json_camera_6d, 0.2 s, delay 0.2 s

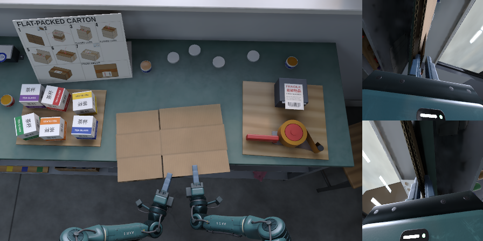R 56 199 1244, -8 -89 45, 4 45 89, 12. L -48 228 1224, 29 -86 42, 0 -44 -90, 14. Base. Camera 1265, 0 -30 -95
{"right": {"position": [0.056, 0.199, 1.244], "rotation": [0.996, -0.087, 0.005, 0.036, 0.453, 0.891], "gripper": 0.012}, "left": {"position": [-0.048, 0.228, 1.224], "rotation": [-0.957, -0.260, 0.126, 0.001, -0.441, -0.898], "gripper": 0.014}, "base": [0.000, 0.000, 0.000]}

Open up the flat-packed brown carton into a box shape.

{"right": {"position": [0.056, 0.200, 1.247], "rotation": [0.996, -0.094, 0.003, 0.042, 0.477, 0.878], "gripper": 0.007}, "left": {"position": [-0.042, 0.211, 1.233], "rotation": [-0.960, -0.253, 0.123, 0.001, -0.440, -0.898], "gripper": 0.014}, "base": [0.000, 0.000, 0.000]}
